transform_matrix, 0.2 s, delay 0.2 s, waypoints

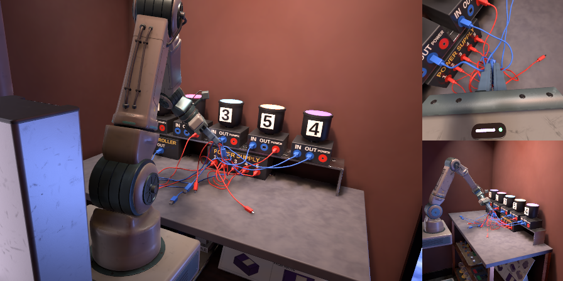R 553 7 182, 39 -62 -68, -84 -54 0, 3. Base. Camera -385 -375 502, 88 37 -30, 41 -91 6
matrix: 0.370 -0.842 0.392 0.553 -0.575 -0.539 -0.616 0.007 0.730 0.003 -0.684 0.182; gripper: 0.003
base: 0.000 0.000 0.000

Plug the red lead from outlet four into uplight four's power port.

matrix: 0.369 -0.844 0.390 0.525 -0.576 -0.537 -0.616 0.002 0.730 0.003 -0.684 0.187; gripper: 0.004
